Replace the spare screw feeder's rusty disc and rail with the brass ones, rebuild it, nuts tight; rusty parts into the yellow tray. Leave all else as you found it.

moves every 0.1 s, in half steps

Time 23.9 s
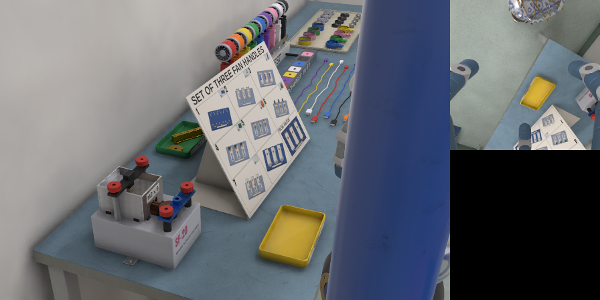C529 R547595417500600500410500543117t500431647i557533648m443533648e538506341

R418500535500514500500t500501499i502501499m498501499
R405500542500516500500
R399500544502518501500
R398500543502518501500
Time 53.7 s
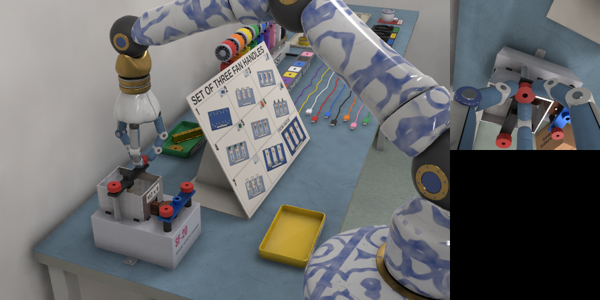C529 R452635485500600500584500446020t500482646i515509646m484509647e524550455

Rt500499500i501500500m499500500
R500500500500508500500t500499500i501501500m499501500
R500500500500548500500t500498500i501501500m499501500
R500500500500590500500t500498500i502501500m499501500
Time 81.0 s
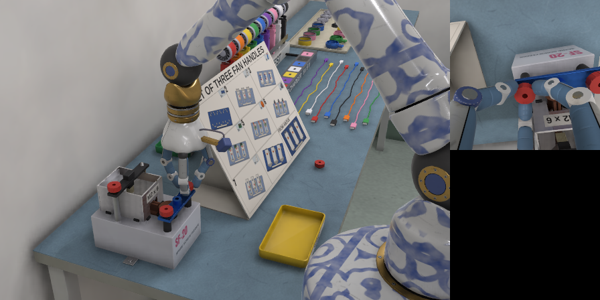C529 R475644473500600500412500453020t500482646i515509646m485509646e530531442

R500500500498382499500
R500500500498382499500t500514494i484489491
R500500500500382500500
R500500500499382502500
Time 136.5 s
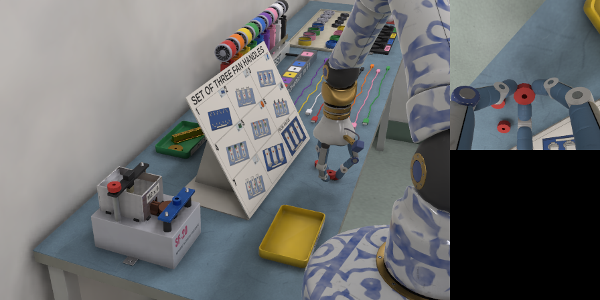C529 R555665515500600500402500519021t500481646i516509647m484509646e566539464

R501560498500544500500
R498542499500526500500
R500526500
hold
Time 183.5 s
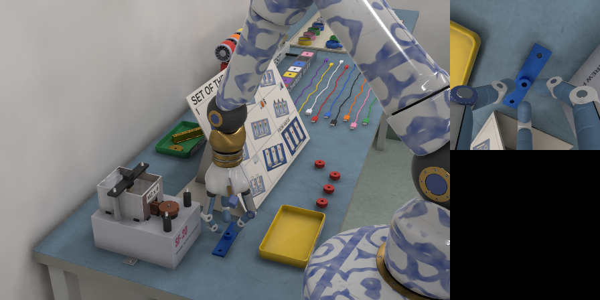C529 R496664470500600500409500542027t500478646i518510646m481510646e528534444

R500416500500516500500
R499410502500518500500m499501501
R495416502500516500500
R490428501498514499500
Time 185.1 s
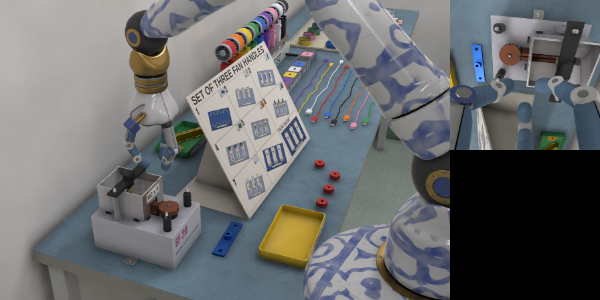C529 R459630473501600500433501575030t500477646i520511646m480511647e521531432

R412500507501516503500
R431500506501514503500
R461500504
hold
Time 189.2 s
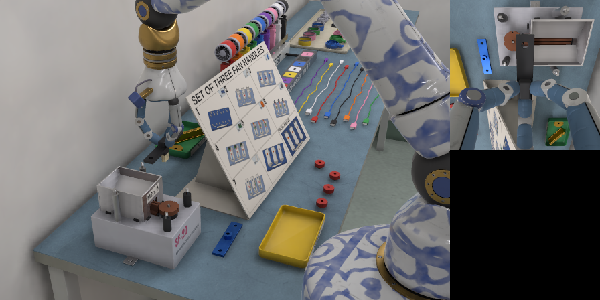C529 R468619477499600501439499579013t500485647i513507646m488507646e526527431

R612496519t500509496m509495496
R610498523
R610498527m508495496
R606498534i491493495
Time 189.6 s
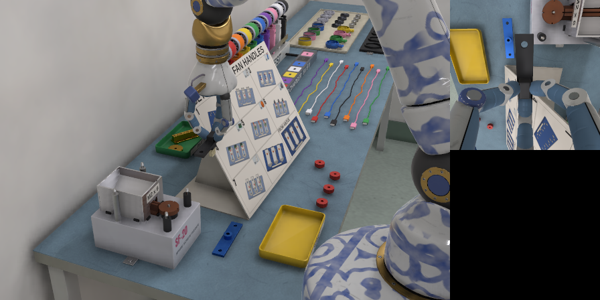C529 R491619482499600501439499579012t500485647i513507646m489507646e539519430

R604500542
R601500552499500497500
R598500559t500506497i494494496m504496497
R592498565
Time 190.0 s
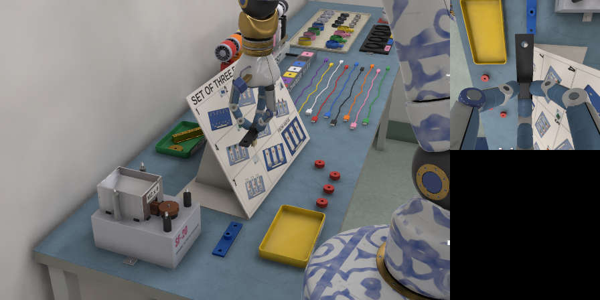C529 R512619494500600500439500579013t500485647i513507646m489506646e547517432

R587500570
R583502570i494494497m505497498
R578504567
R569512562
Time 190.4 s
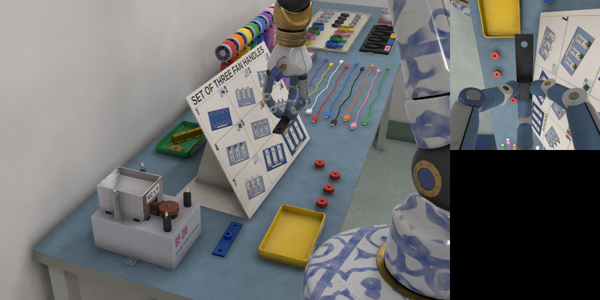C529 R529620508500600500439500579013t500485647i513507647m489506647e551519439

R562522554
R551536545
R542546536500500500500
R530560528
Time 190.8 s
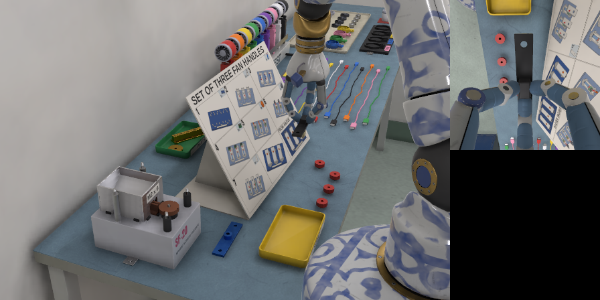C529 R539628517500600500439500579013t500485647i513507647m489506647e554524448

R524572519
R514584512
R508594506t500508496i492493495m506496496
R502600501m507495496
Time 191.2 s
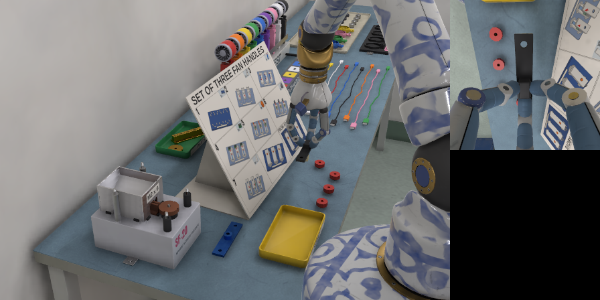C529 R542646520500600499439500579012t500485646i513507647m489506646e553532456

R501598498t500509496i491492494
R499580497
R500558500
R500536500
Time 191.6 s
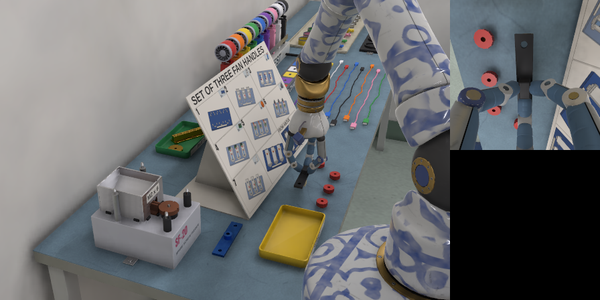C529 R542662519500600500439500579012t500485646i513507646m489506646e551541463

R500522500500498500500t500507497i493493496m505496497
R498510499t500506497i494494496m503497498
hold
Rt500507497
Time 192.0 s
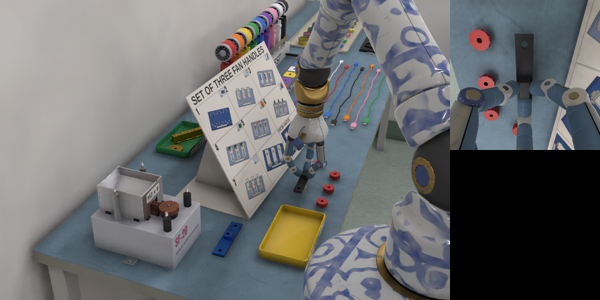C529 R541664519500600500439500579013t500485646i513507646m488506646e551543465

hold
hold
R500500500
R500502500
hold
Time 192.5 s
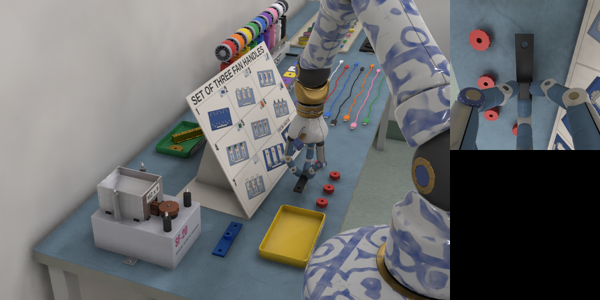C529 R541664519500600500439500579013t500485647i513507646m488506646e551543465

hold
Rt500506498i495495498m503498499
R501500498t500502499i498498499m501499499
Rt500499500i501500500m499500500
Rt500498500i501500500m499501500
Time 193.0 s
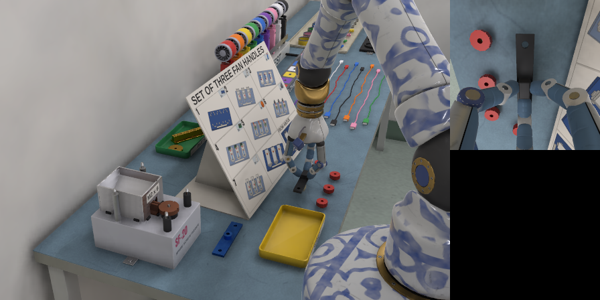C529 R541664519500600500439500579015t500483647i514507646m488506646e551543465

Rt500498500i502501500m498501500
R500498500t500498500i502501500m497502500
R500484500t500495500i505503500m493504500
R500466500t500490500i510506500m488507500
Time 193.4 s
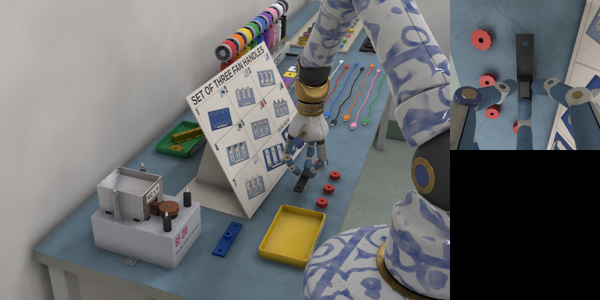C529 R541662519500600500439500579023t500480647i517509646m484509646e551542464

R500444500500498500500t500485500i514508500m486509500
R500428500500494500500t500483500i516510500m484510500
R497416496500492500500t500482499i516510500m484510500
R492414489500490500500t500482500i517510500m483510500
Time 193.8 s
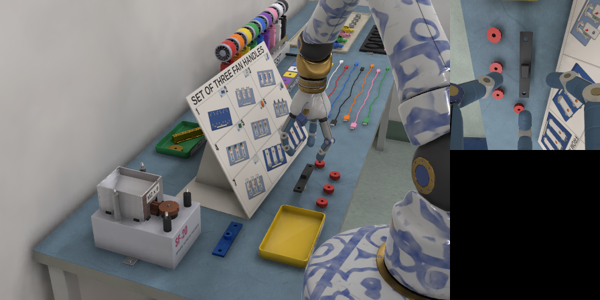C529 R541647519500600500435500576064t500459647i534520647m466520646e553534458

R484422480500490500500t500482500i517510500m483509500
R479434471500492500500t500482500i517510500m483510500
R472446460498492499500t500486500i513507500m487507500
R467458451498492499500
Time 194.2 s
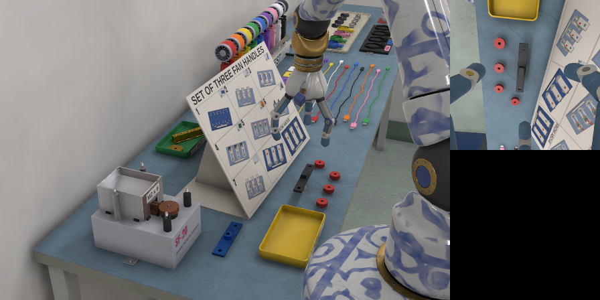C529 R536634512500600500430500572106t500439647i553530647m447530647e553525449

R459472442500492500500
R452482429500490500500m499501500
R444490418498488499500
R439496411497488501500
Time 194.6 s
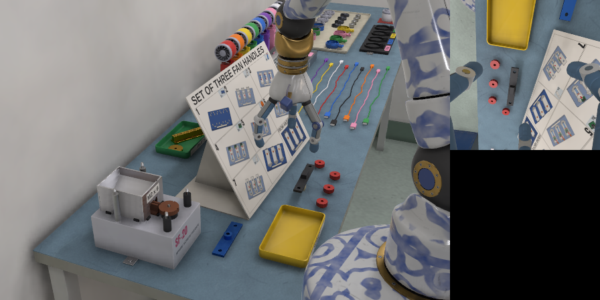C529 R526631496500600501425500567110t500437647i554531647m446531647e551519438

R436498409499488502500
R434500412500488500500
R428500423498490499500
R424500434497490501500
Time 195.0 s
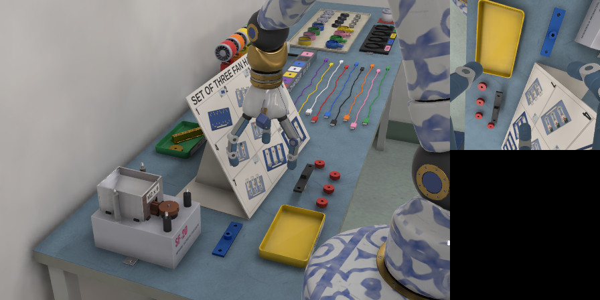C529 R512631479500600500420500560110t500437647i555531647m446531647e548515429

R419500447497490501500
R415500459500490500500
R405500474500488500500
R397500485499488502500e457526516
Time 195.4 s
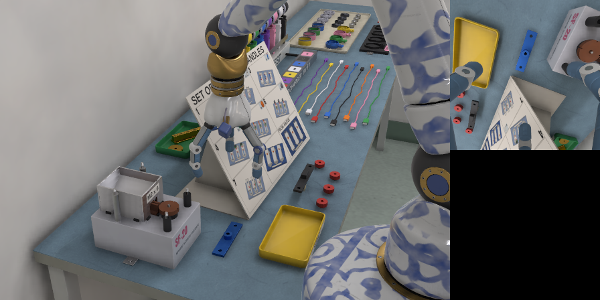C529 R493630471501600500416500554110t500437647i555531647m446531647e541517428

R391500496499488502500e451534524
R387500503499488502500
R385502506502488501500
R385504506502488501500
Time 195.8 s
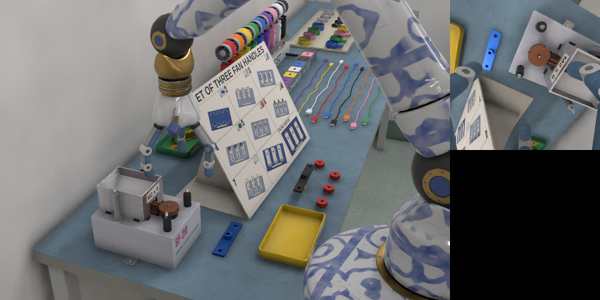C529 R473631471501600500412501547110t500437647i555531647m446531647e529526433

R387506507501488503500
R394512507501488503500
R418524506501490503500
R444530504502492501500
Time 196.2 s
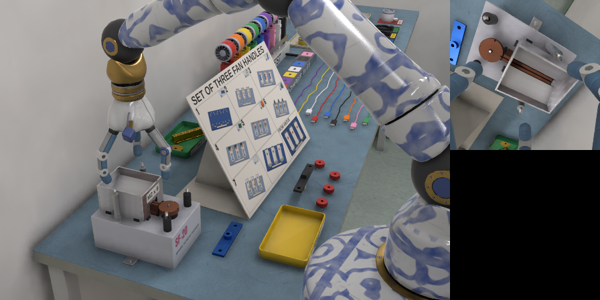C529 R450634472501600500408501540110t500437647i555531647m446531647e516538436

R473520504
R492508502
hold
R503500499499500502500
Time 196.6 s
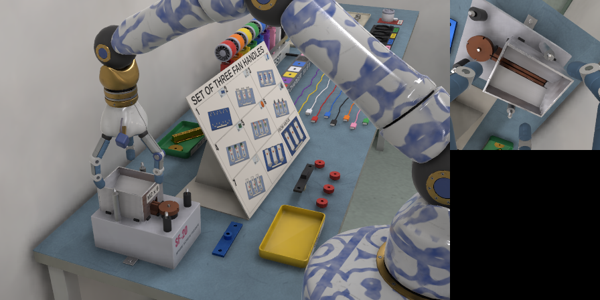C529 R448636472500600500408500538110t500437647i555531647m446531647e513542437

hold
hold
R499498502
hold
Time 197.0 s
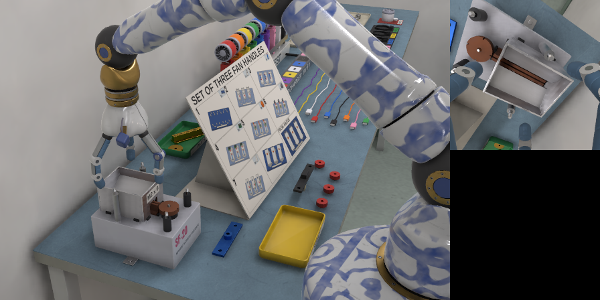C529 R448636472500600500408500538110t500437647i555531647m446531647e514542437

R500506500
R501520498
R501528498
R501528498
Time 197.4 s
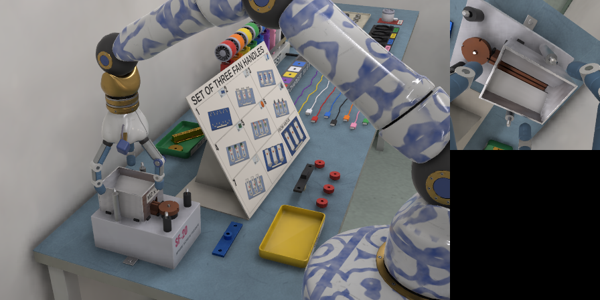C529 R448640472500600500408500538110t500437647i555531647m446531647e513543437

R503526499
R500526500
R500520500
R500510500
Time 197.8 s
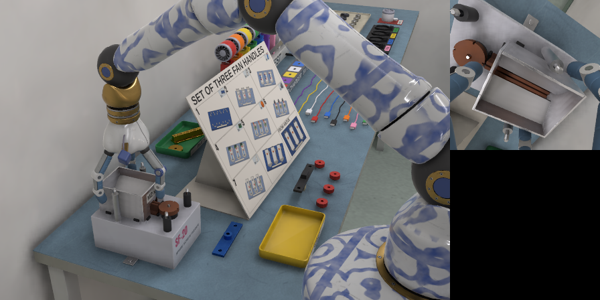C529 R448645472500600500408500538110t500437647i555531647m446531647e512545438

hold
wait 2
Rt500506500i496498500m504498500
hold
R500500500m504498500
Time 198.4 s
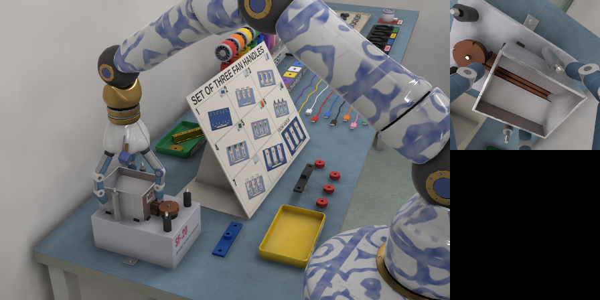C529 R448645472500600500408500538104t500441647i552530647m448530647e512545438

Ri496498500m504497500
Ri496498500m504497500
Rt500501500i496498500m504497500
Rt500502500i496498500m504498500
Rt500503500i496498500m501500500
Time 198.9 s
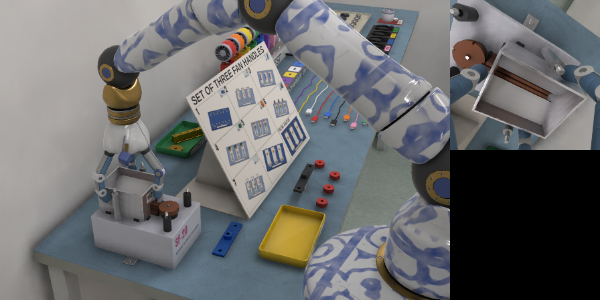C529 R448645472500600500408500538094t500444647i547527647m453527647e512545438

Rt500503500i496498500
Rt500503500i501500500
Rt500499500
Rt500505500i492495500m509495500
Rt500512499i482490498m518490498
Rt500518498i476487496m524486496
Rm523488496
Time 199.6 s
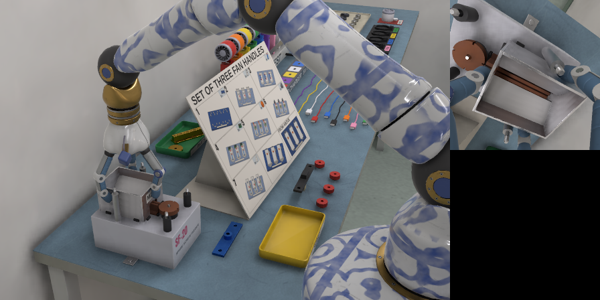C529 R448645472500600500408500538087t500448647i545524647m454525647e512545438

hold
R500496500i477490496m523491496
R500484500
R499470502
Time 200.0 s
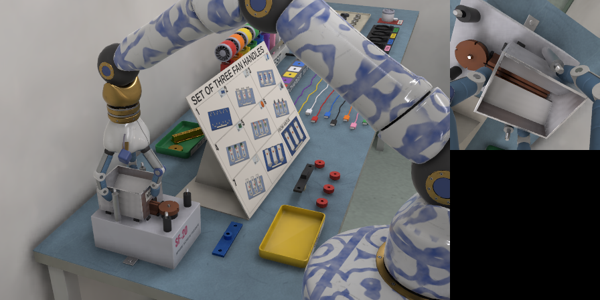C529 R448644472500600500408500538086t500450647i545524647m455524647e512545438

R499460502
R501454498
R504440497t500512498i476491495m524491496
R507430495
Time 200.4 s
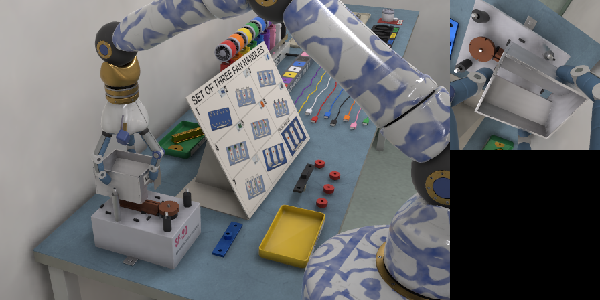C529 R448634472500600500408500538085t500451646i545524647m455524646e514541436

R516428491
R522434485
R532444479
R539454473i475492496
